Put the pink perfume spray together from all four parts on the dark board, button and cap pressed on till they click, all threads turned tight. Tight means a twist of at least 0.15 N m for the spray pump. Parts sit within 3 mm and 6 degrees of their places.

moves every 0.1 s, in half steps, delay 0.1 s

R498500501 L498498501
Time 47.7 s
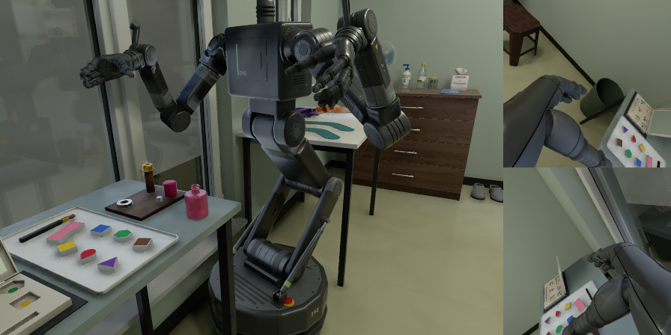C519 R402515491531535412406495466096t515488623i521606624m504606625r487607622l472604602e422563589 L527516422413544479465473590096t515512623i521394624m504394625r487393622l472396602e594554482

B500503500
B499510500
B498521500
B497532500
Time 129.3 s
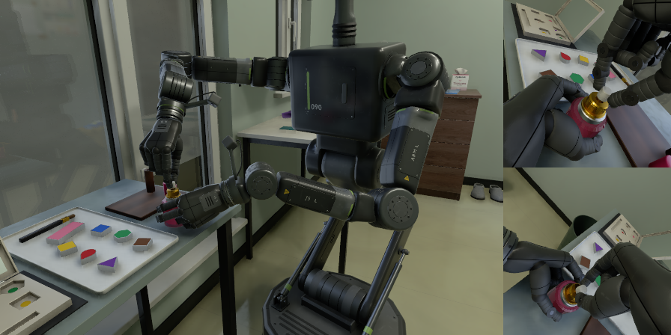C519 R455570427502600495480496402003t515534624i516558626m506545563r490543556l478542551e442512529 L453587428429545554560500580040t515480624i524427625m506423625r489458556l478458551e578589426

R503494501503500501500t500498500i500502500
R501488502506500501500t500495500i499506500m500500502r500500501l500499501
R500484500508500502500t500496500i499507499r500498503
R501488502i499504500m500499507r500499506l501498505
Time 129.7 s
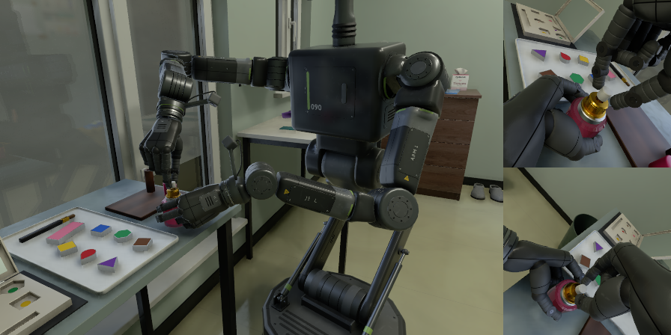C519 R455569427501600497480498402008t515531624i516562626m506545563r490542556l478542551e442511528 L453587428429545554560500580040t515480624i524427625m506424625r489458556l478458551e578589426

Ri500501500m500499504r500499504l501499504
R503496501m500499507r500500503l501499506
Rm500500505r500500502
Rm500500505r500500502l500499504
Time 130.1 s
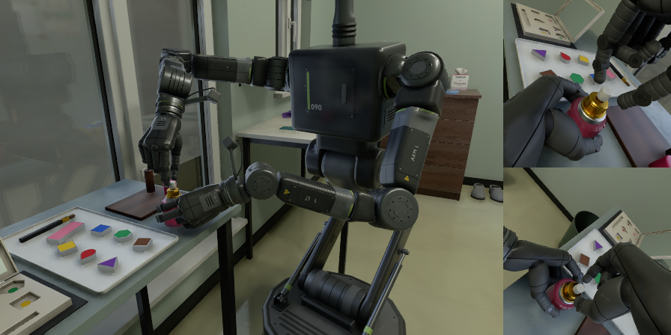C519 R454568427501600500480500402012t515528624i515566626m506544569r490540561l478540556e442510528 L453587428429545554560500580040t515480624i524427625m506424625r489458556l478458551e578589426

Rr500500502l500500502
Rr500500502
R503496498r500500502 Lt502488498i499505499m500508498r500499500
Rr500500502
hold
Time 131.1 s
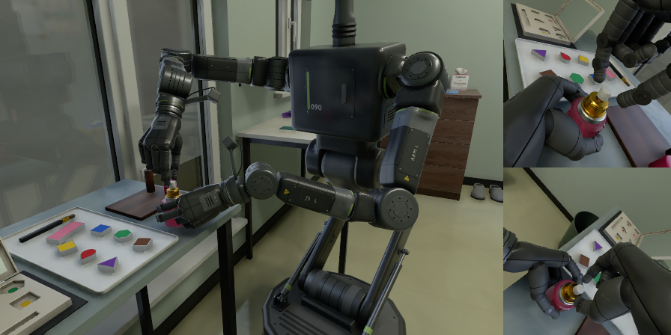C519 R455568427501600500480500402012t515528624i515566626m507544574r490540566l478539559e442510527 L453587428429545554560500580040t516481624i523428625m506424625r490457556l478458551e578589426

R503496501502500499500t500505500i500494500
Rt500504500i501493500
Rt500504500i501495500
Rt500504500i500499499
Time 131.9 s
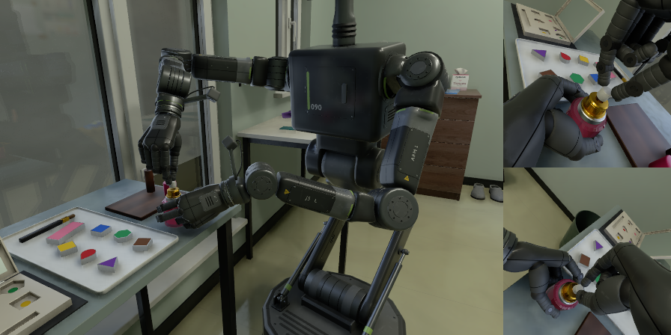C519 R455568427502600501480501402000t515538625i516559625m507544574r490540566l478539559e442510527 L453587428429545554560500580040t515481624i523428625m506424625r490457556l478458551e578589426

R503510498i502491498m500500498r500500498l501500498
R503516498m500500497r500500497
R503520501t501506498i501491498m500500497l500500497
R504524502502500499500m500500498r500501498
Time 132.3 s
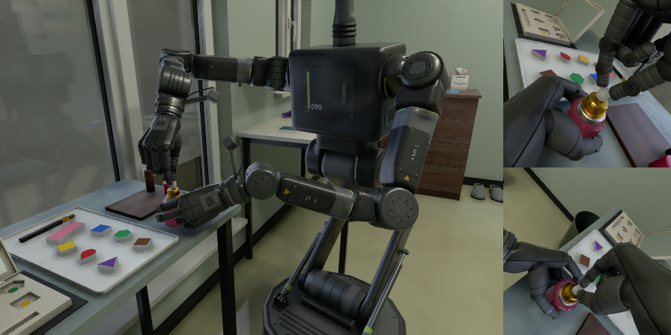C519 R455568426502600500480500402000t514538624i517557625m507544572r490540564l479539558e442510527 L453587428429545554560500580040t515480624i523428625m506424625r490457556l478458551e578589426

hold
R504524502m500500499
hold
hold
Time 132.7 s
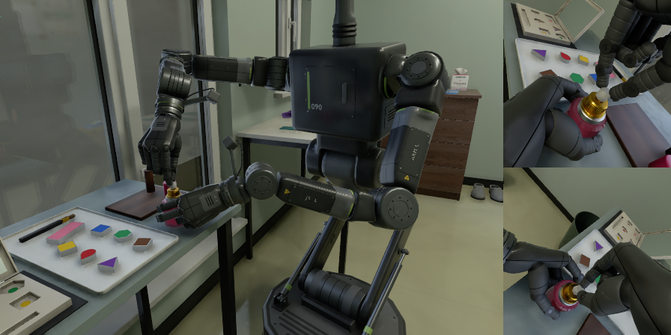C519 R454569427502600500480500402000t514538624i516556626m507544570r490541562l478539556e442511527 L453587428429545554560500580039t515480624i523428625m506424625r490457556l478458551e578589426

R504510502t502506498i501494498l501500500
R504500502t502500499i500500499m500500502r500500502l501500501
R504498502t502493500i499507500l500500502
Rt501490501i499508500r500500502e501490502
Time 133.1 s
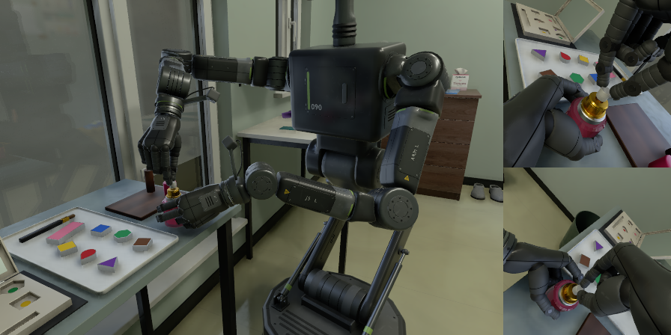C519 R455568427502600501480501402000t514538624i516557625m507544571r490541563l479539557e442511527 L453587428429545554560500580039t515480624i523428625m506424625r490457556l478458551e578589426

Rt501490501i499509500m500500502r500500502l500500502
Ri499505500
Rt500498500i500502500m500500502
R503496501r500499501
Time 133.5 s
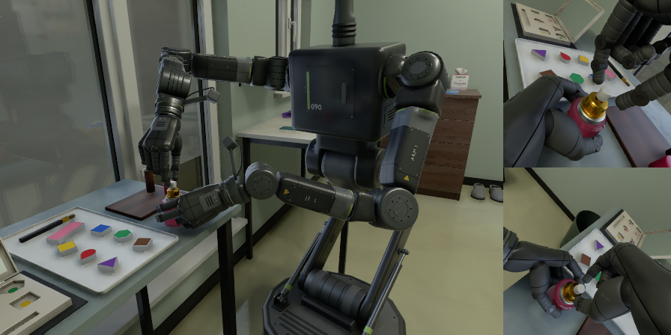C519 R455568427502600501480501402012t515528625i515566625m507544573r490541565l479539559e443509527 L453587428429545554560500580039t515480624i523428625m506424625r490457556l478458551e578589426

R502484503i500499500
R500472507t500501500
R498472515
R497482521
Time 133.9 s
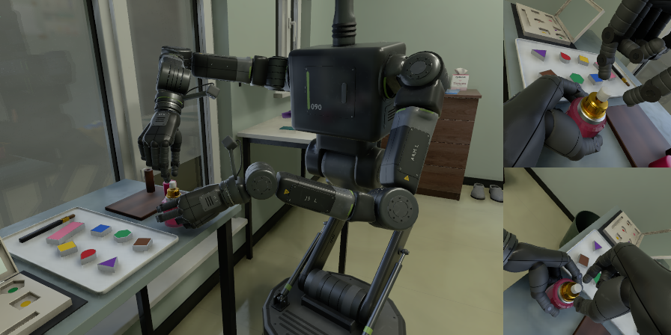C519 R454565428502600501480501402012t515528625i515565625m507544574r490540566l479539559e443508528 L453587428429545554560500580039t515480624i524428625m506424625r490457556l478458551e578589426

R496492517
R500496507
hold
hold
R505502490
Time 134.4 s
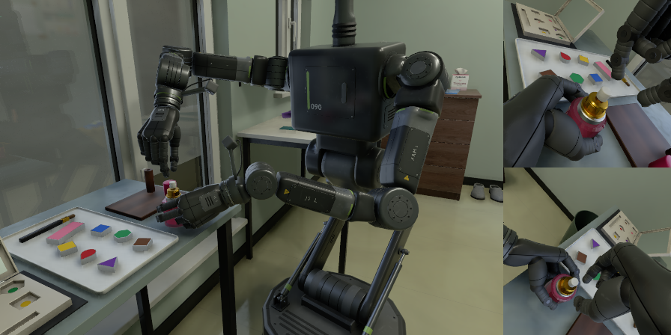C519 R454564430502600501480501402011t515528625i515565625m507544574r490540566l479539559e442508531 L453587428429545554560500580039t515480624i524428625m506424625r490457556l478458551e578589426

R509508480498500501500
R510516479
R509520487
R504514495498500501500
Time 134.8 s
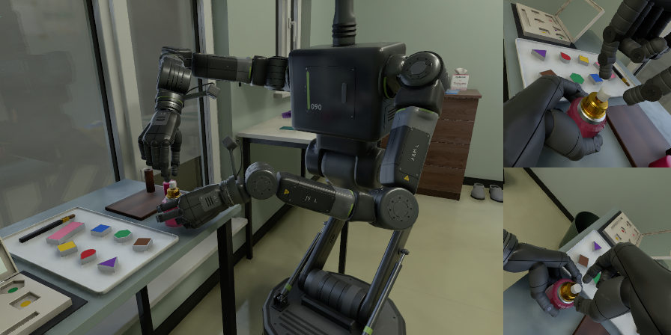C519 R455566427502600500480501402011t515528625i515565625m507544574r490540566l479539559e442509528 L453587428429545554560500580039t515480624i524428625m506424625r490457556l478458551e578589426

hold
R503498501
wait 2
Rt500505500i500495500
R503496501499500503500
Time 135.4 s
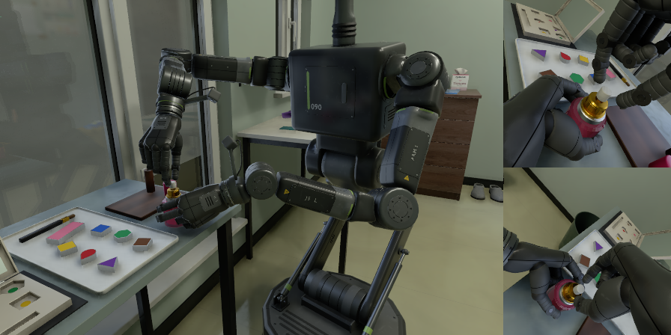C519 R455568427502600500480500402011t515528625i515565625m507544574r490540566l479539559e442510528 L453587428429545554560500580039t515480624i524428625m506424625r490457556l478458551e578589426

Rt499505500i500495500
Rt500505500i501495500
Rt500505500i501495500
Rt500505500i501495500
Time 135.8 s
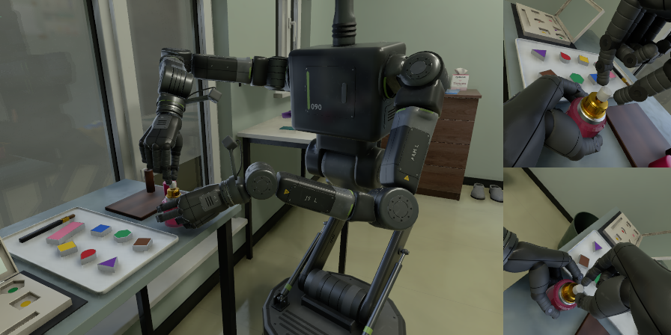C519 R455568427500600499480499402003t515534625i516560626m507544574r490540566l479539559e442510528 L453587428429545554560500580039t515480624i524428625m506424625r490457556l478458551e578589426

Rt500505500i500499500
R503500501t500505500
R503502501t500504498i500494498
R503506501t501507497i502489497m500500498r500500498l500500499
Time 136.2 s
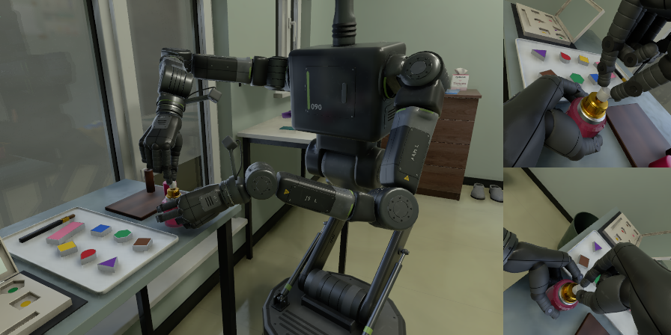C519 R455568427501600499480499402000t515539625i516558626m507544574r490540566l479539559e442510528 L453587428429545554560500580039t515480624i524428625m506424625r490457556l478458551e578589426

R502512499t501507497i502488497m500500497l500500498
R503518501t501507498r500500497
R503526501i501493498m500500497l501500498 Lt502489498
R502532503t501508497i501492497r500501498l501501498
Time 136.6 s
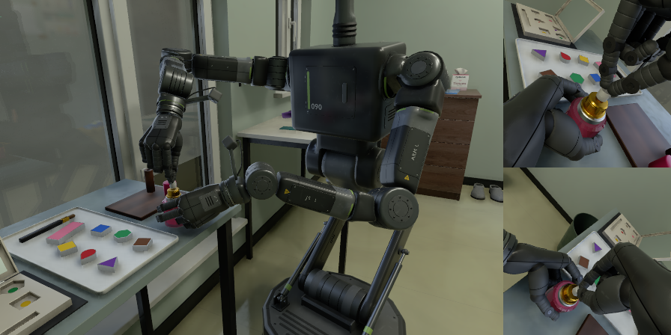C519 R455568426500600498480498402000t515542623i517552625m507544571r490540564l478539558e442510527 L453587428429545554560500580039t515480624i524428625m506424625r490457556l478458551e578589426

R502532503t501509497i501491496m500500497r500501498
hold
Rt502511496i502489495m500500498r500501498l500500498
Rt502512496i502488495m500500498r500501498
Rt502513495i502487494r500501498l500500498
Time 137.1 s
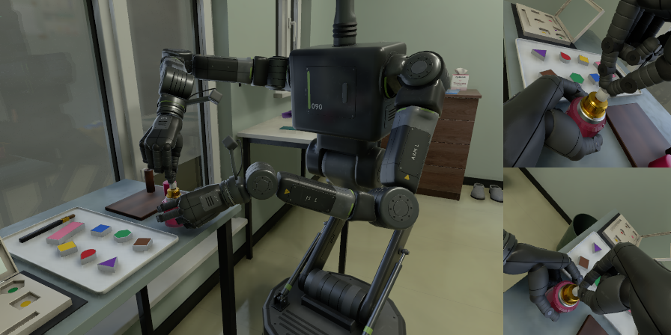C519 R455568426500600498480498402000t515542623i517552625m507544568r490541561l479540555e442510527 L453587428429545554560500580039t515480624i524428625m506424625r490457556l478458551e578589426

R502524503t502511496i502489496
R502512503t501501499i500499499m500500502r500500502l500500502
R500496504t501490501i499509501m500498504l500500503
R500478507t500486501i498513501m500498505r500497504l500499503
R499468513i498514501m500499504r500498504
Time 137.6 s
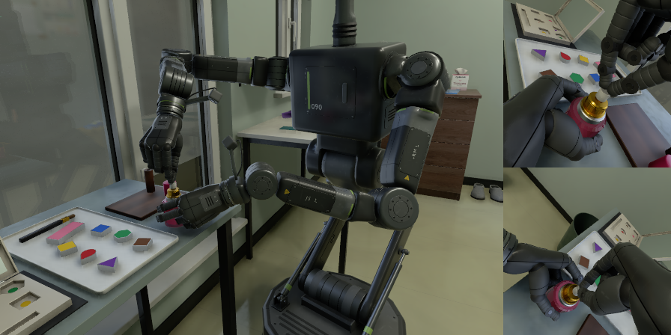C519 R455568427501600499480499402000t515541623i517553624m507544569r490542561l479540555e442510527 L453587428429545554560500580039t515480624i524428625m506424625r490457556l478458551e578589426

R498470520500500500500l500500502e500484519
R498484523i500503500m499501502l500500502e499490522
Ri500499500r500501501e500492512
hold
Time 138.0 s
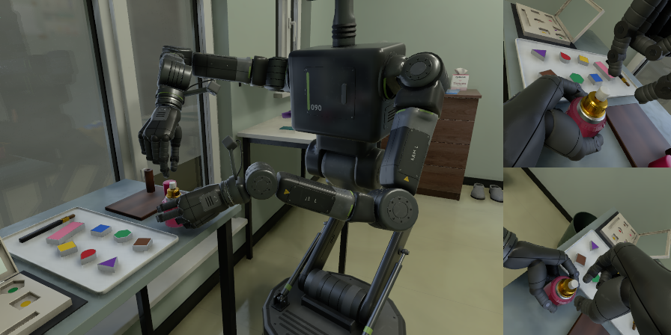C519 R454564430501600500480500402011t515529624i515567625m507543573r490540565l478540558e442508531 L453587428429545554560500580039t516480624i524428625m506424625r490457556l478458551e578589426

Ri500499500m500501501l500500501 Lt499489499
hold
hold
Rt500496501i500506501m500500504
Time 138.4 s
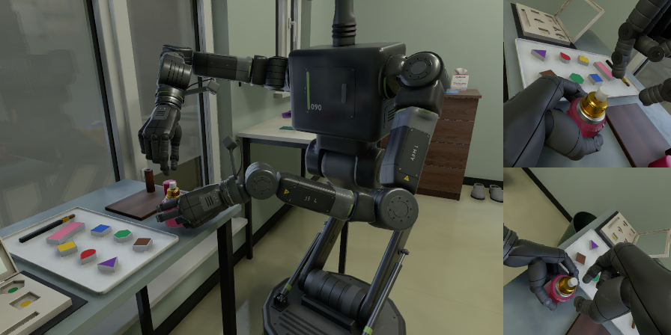C519 R454563430501600500480500402012t515528624i515566626m506543574r491540566l478540559e442507531 L453587428429545554560500580039t516480624i524428625m506424625r490457556l478458551e578589426

Rt500484503i500519502m499502521
Rt500470502i502530501m498522543
Rt500465498i506532498m499555546l501499500
Rt500474496i506523496m499555530
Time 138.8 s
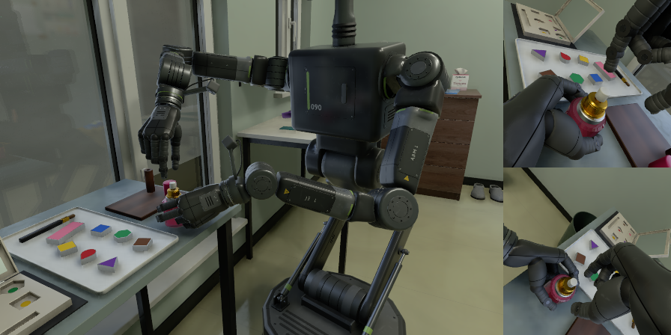C519 R454563430501600500480500402036t515514627i515583628m505545596r491540566l478540559e442507531 L453587428429545554560500580039t515480624i524428625m506424625r490457556l478458551e578589426

Ri507511497m502543509
Ri504504499m502519500
hold
R502496503t501502501i500493501m501496500 Lt500492499i500502500m500506499
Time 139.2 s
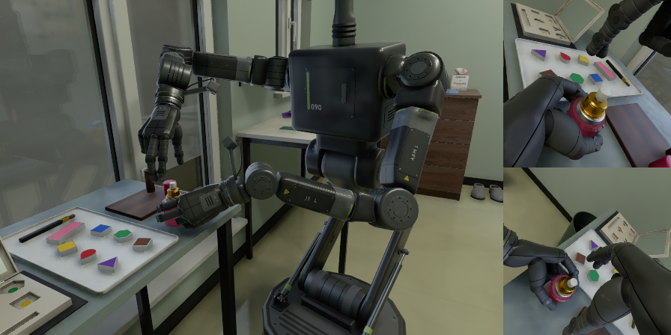C519 R454563430501600500480500402096t515488623i523605624m506604626r491540566l479539559e442507531 L453587428429545554560500580039t515480624i524428625m506424625r490457556l478458551e578589426

R498490520497494507500t501508501i500487501m500489499 Lt500497500i500501500m500502500
R492484543495486515500t500511502i500488501m500489500 Lt500501500i500499500m500499500
R487488572492472529500t500514501i500489500m500489500 Lt500501500i500499500m500499500
R483500593490460540500i500495500m500495500 Lt500502500i500498500m500498500
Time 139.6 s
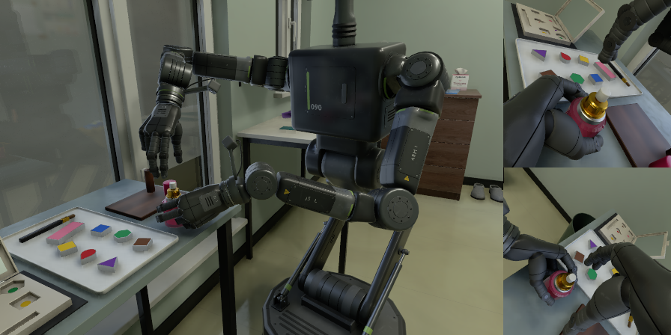C519 R453562434497600498484497401087t515493624i524594625m506596625r491540566l479539559e442507536 L453587428429545554560500580041t515481625i524428625m506423625r490457556l478458551e578589426

R483516603491452549500t500505499i500496500m500495500 Lt500502500i500497500m500498500
R482530602493450552500t500503498i500498500m500496500 Lt500502500m500498500
R484550591498452553500t500510500i500491500m500490499r499500499l500500499
R489566576502458551500t500499500i500499500m500498500r499500500l500500501 Lm500501500
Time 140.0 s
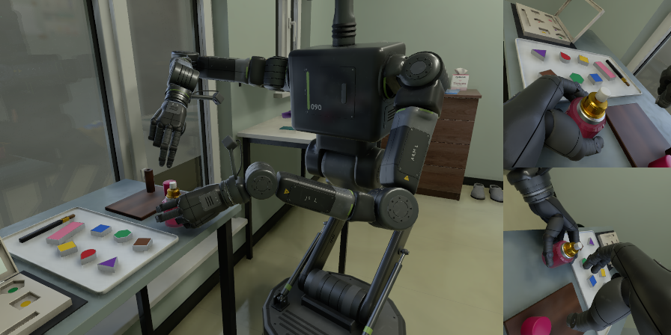C519 R448564452469594486515491402070t515504625i524588626m506589625r491540566l479539559e445512559 L453587428429545554560500580045t515483625i524425625m506421625r490457556l478458551e578589426

R496566550504468540500t500507500i500497500m500497500l500501500
R500556526502480525500t500497500i500504500m500504501r500500501l500500501 Lt500501500i500499500r500501501l500501501
R501532509500492512500m500502500 Lr500500503l501502505
Li500498501r500502506l500501503
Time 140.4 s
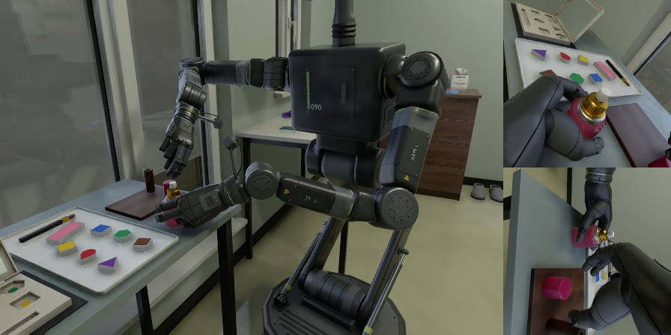C519 R445576463448583477539499408060t515510625i524585626m506585625r490540566l479539559e448518570 L453587428429545554560500580046t515484625i524424625m506422625r490457556l478458551e578589426

R502498499 Lr500501504l501502505
R502498499502500499500 Li500499500r500503504l500500503
Lr500502504
R503498501 Ll500500502
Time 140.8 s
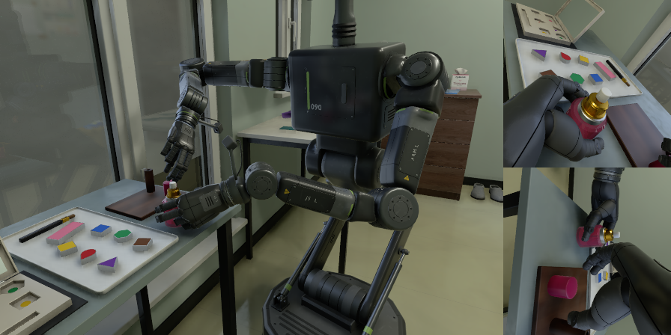C519 R445578463447582477540500408065t515507625i524587626m506587625r490540566l479539560e448519570 L453587428429545554560500580048t515485625i524422626m506422625r490459561l478460556e578589426

hold
Lr500499502
Ll501500501
R502506499t500503499i500495499m500494500
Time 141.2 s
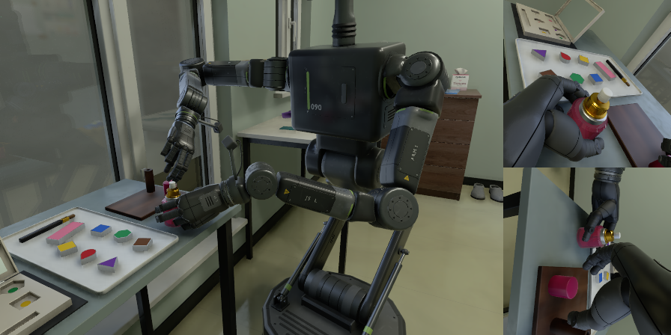C519 R445578464448582477540500408065t515507625i524587626m506587625r490540566l479539560e448519570 L453587428429545554560500580048t515485625i524422625m506422625r490460565l478460558e578589426

R501522497498500501500t500509499i500490500m500489500
R500536496t500510500i500488500m500488500 Ll500501501
R501538497t500511500i500488500m500488500e495508489
R501528497t500510500i500488500m500488500e495500489
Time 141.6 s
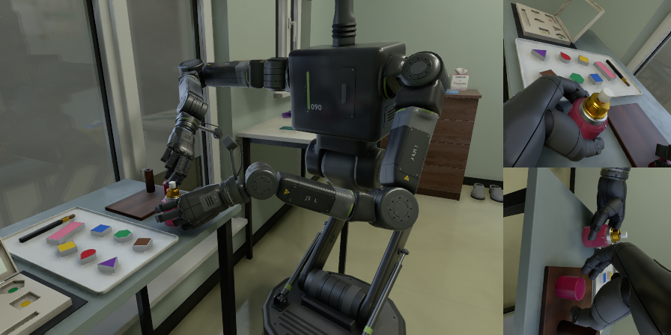C519 R445583463447582477540500408047t515515624i524577625m506576625r490540566l479539560e448520570 L453587428429545554560500580048t515485625i524422625m506422625r490460566l479461559e578589426

R502512499t500510500i500495500m500495500e498502494
Rt500509500i500495500m500495500
Rt500502499i500498499m500498499
R503498501t501510497i499492498m500493497r500500498l500501498
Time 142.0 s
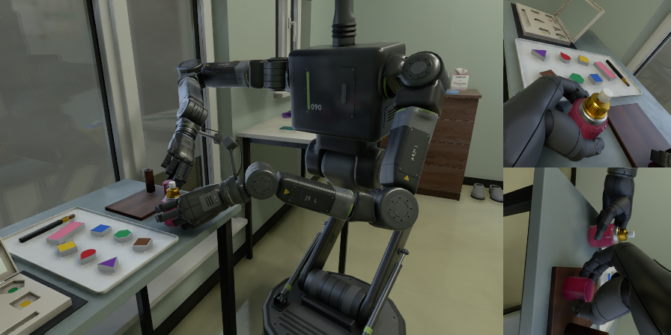C519 R444586463447582477540500408031t515524625i524569626m506569626r490540566l479539560e447521568 L453587428429545554560500580048t515485625i524422625m506422625r490460566l478461560e578589426

Rt502519494i499488497m499489496r500500497l501500497
Rt503523493i499488497m499489496
Rt503524493i498487496m499488496r500500497l501501497
Ri498486496r500500497l501500497
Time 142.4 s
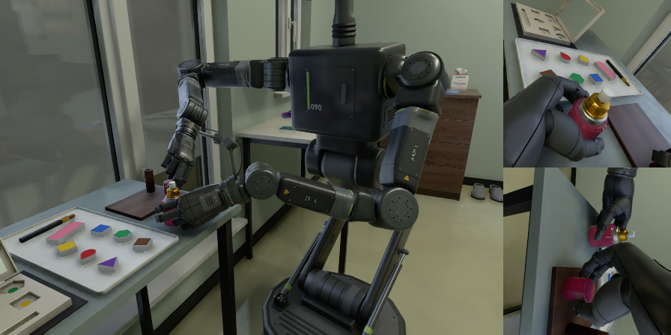C519 R444586463447582477540500408028t515524624i524567625m506566624r490540563l479539557e447521568 L453587428429545554560500580048t515485625i524422625m506422625r490460566l478461560e578589426

hold
Rr500500497l500500498
hold
R503488501r500501497l500500498
R503472501
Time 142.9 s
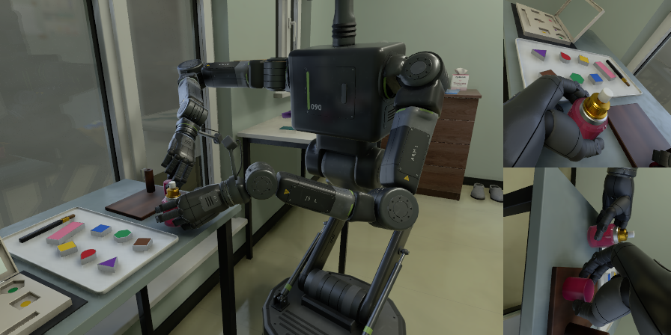C519 R444586463447582477540500408028t515524624i524567625m506566624r490540560l479540554e448521568 L453587428429545554560500580048t515485625i524422625m506422625r490460566l478461560e578589426

R506446494t502525493m500490497r500501498l500501498
R509424485500498500500
R515410464501494502500
R521408439501492502500m500489496r500501499l500501499
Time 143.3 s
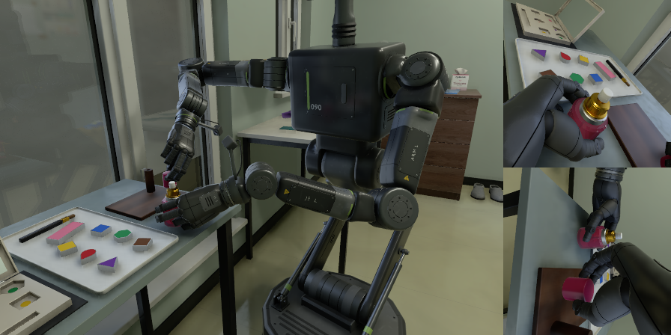C519 R445577462447582477540499408028t515524624i524567625m506566625r490541557l478540552e448518569 L453587428429545554560500580048t515485625i524422625m506422625r490460566l478461560e578589426

R529418415500492500500e476452418
R535436398500494500500
R540456392500494500500r499501499
R540478394500492500500
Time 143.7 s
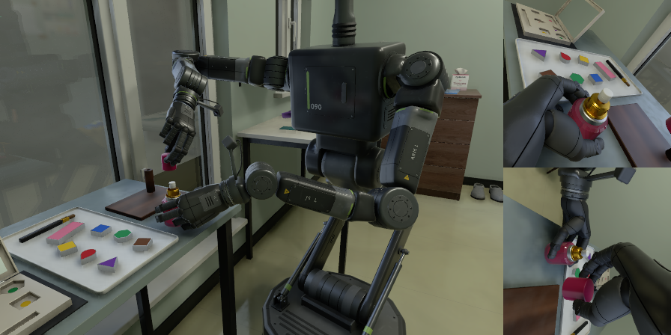C519 R450562447448582474545500411028t515524624i524567625m507566625r490542556l478541551e444510554 L453587428429545554560500580048t515485625i524422625m506422625r490460566l478461560e578589426

R533494413
R523508438
R515512467
R508506486
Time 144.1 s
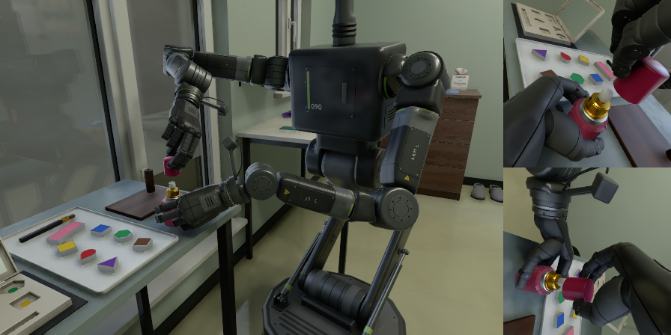C519 R456560429450582473548500412028t515524624i524567625m507566625r490542556l478541551e442507535 L453587428429545554560500580048t515485625i524422625m506422625r490460566l478461560e578589426

hold
hold
hold
R497508499500498500500
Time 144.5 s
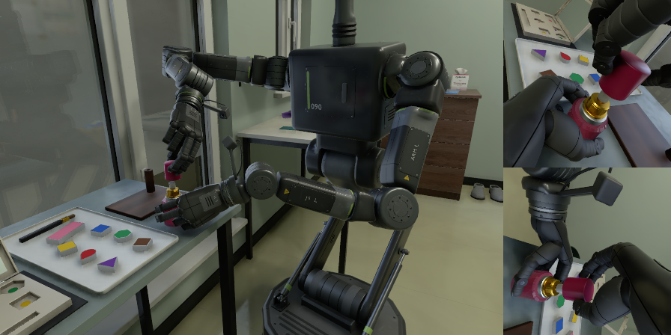C519 R456561427450582472548500412028t515524624i524567625m507566625r490542556l478541551e442508533 L453587428429545554560500580048t515485625i524422625m506422625r490460566l478461560e578589426

R494518499501498497500
R496530498e500506496
R502534499e498514494
R504534500e498516494
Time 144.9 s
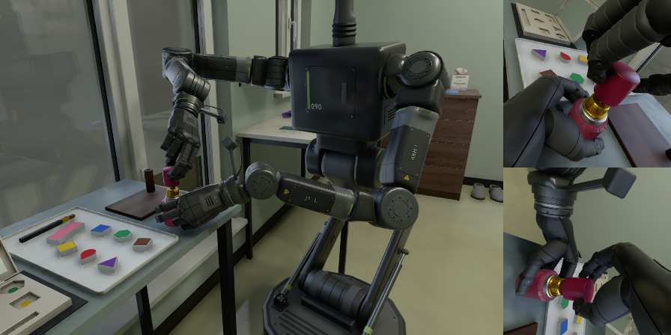C519 R455566427451583472548499413028t515524624i524567625m507566625r490542556l478541551e442509533 L453587428429545554560500580048t515485625i524422625m506422625r490460566l478461560e578589426

R503528501
R502512499
hold
hold
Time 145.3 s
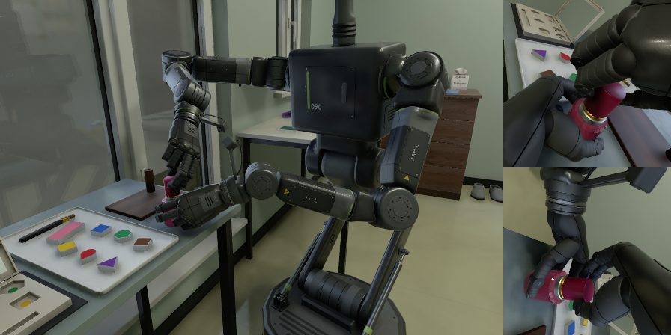C519 R455570427451583472548499413028t515524624i524567625m507566625r490542556l478541551e442512532 L453587428429545554560500580048t515485625i524422625m506422625r490460566l478461560e578589426

hold
Rt502513497i499493499m500494498
Rt500501500i500500501m500499500
Rt500499500i500501500m500501500
Rt500499500i500502500m500502500
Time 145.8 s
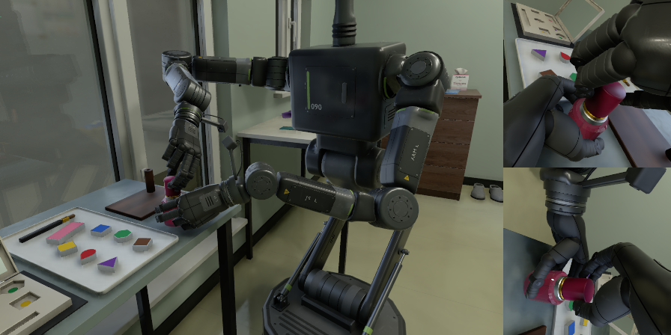C519 R456570427451583472548499413029t515523624i524567626m507566625r490542556l478541551e442512532 L453587428429545554560500580048t515485625i524422625m506422625r490460566l478461560e578589426

R503490501t500499500i500502500m500503500
R503482501502500499500t500498500i500503500m500503500
R500470500505500490500t500496500i500505500m500507500r500500503l500500502
R497466499510502479500t500497500r500499504l500499503
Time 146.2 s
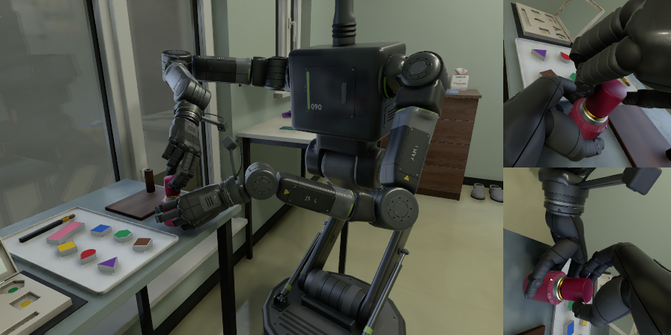C519 R456569427451583472549499413034t515521624i524570626m507569625r490542556l478541551e442511532 L453587428429545554560500580048t515485625i524422625m506422625r490460566l478461560e578589426

R493466497519502467500t500499500r500498507l501498506e502488492
R493472497526500455500e500508481
R493478497531500447500i500501500r500500504l500500503e500514474
R494478499528500447500r500500502l500500502
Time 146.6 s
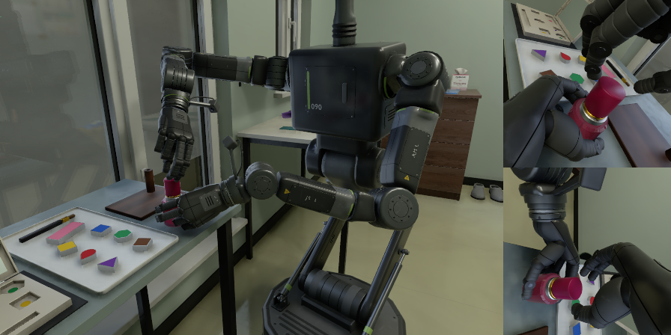C519 R455564427469593483548500412041t514518624i524574626m507575625r490540562l478539556e442509531 L453587428429545554560500580048t515485625i524422625m506422625r490460566l478461560e578589426

R499480498521498458500r500500502l500500502
R501486502514498470500r500500502l501499502
R503492501509500485500r500500502
hold
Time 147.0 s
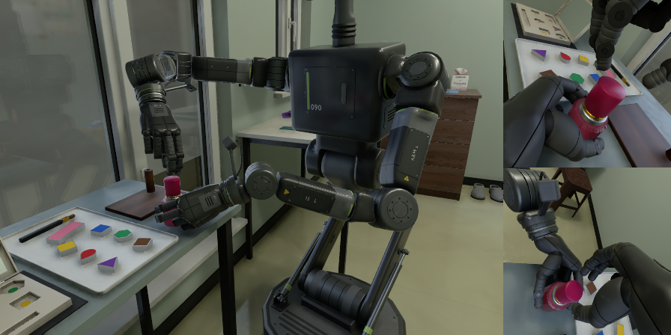C519 R455561427498600498549499413041t514519624i524575626m507575625r490541565l478539559e442512525 L453587428429545554560500580048t515485625i524422625m506422625r490460566l478461560e578589426

R503498501
hold
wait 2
R503500501t501502500i500497500m500498500
R502502499t501508500i500491500m500492500
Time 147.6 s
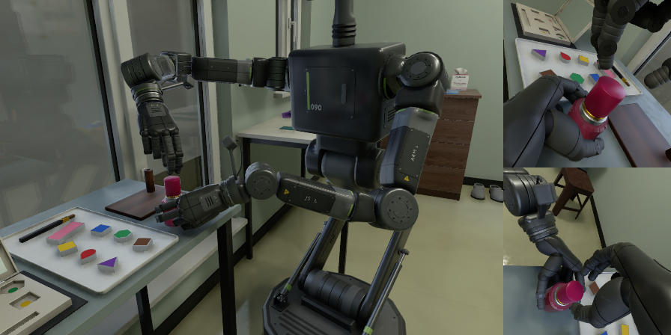C519 R455561428500600500548500412041t514519624i524575626m507575625r490541566l479539559e443512525 L453587428429545554560500580048t515485625i524422625m506422625r490460566l478461560e578589426

R502504499t500512500i500487500m500488500
R504504500t500512500i500487500m500488500
R504504500t500511500i500493500m500489500
R503504501t500503500i500495500m500494500
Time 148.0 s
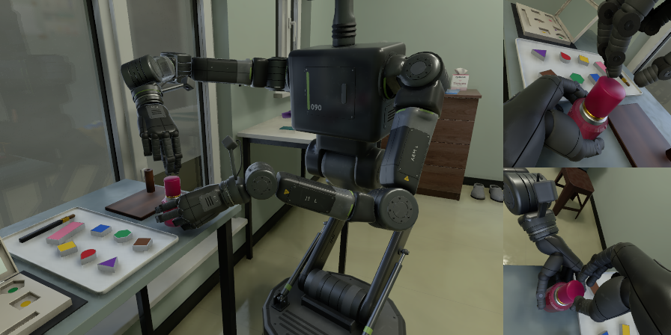C519 R455562427500600500548500412017t515530624i524561626m507563626r490541566l479539559e443512524 L453587428429545554560500580048t515485625i524422625m506422625r490460566l478461560e578589426

R502504499499500498500t500504500
R503504501t500503499i499496499m499498499
R503504501t501512496i499493497m499494497r500500498l500501498
R503502501t500502499i500499499m500498499r500499500l501500500
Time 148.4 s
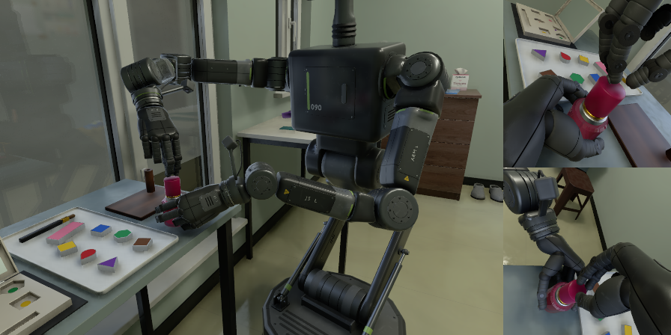C519 R455563427501600499548499412007t515535624i524557625m506558625r490541566l479539559e442513525 L453587428429545554560500580048t515485625i524422625m506422625r490460566l478461560e578589426

R503504498t500499501i500502501m500501501l500500501
R503506498r500500501
R503512501i500502501m500502501
R503516501
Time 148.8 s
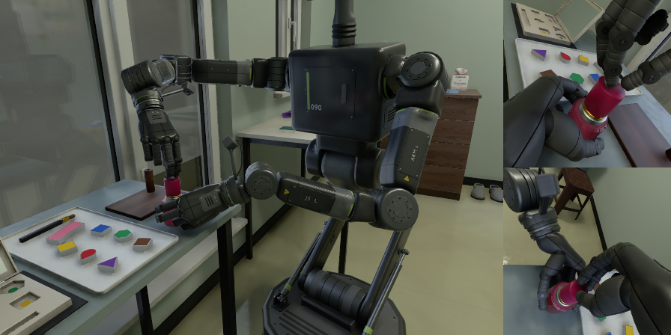C519 R455565427501600499548499412006t515536624i523558626m506557625r490540566l478539560e442514524 L453587428429545554560500580048t515485625i524422625m506422625r490460566l478461560e578589426

R503522501
R501530502
R501532502
Ri501502500
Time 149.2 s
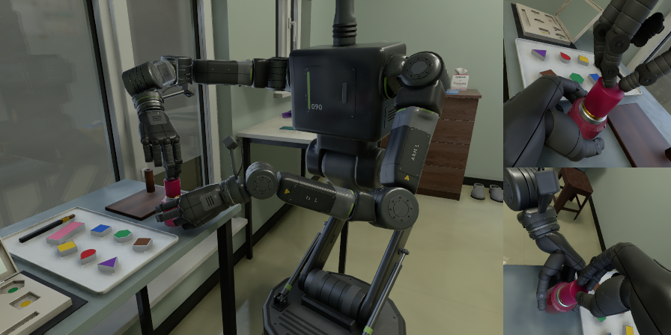C519 R455565427501600498548498412007t515536624i523557625m506557625r490540566l478539560e442515524 L453587428429545554560500580048t515485625i524422625m506421626r490460566l478461560e578589426

hold
hold
R501512502t499500500i500502501e500496500
R502494503 Lm500501499
R501476502
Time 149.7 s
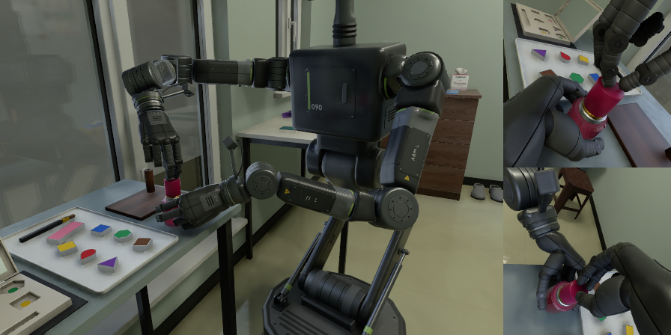C519 R455565427501600499548499412007t515536624i524557625m506558625r490540566l478539560e442514524 L453587428429545554560500580048t515485625i524422625m506421626r490460566l478461560e578589426

R503464501500502500500
R506468501
R507484503i500499500
Lm500499501
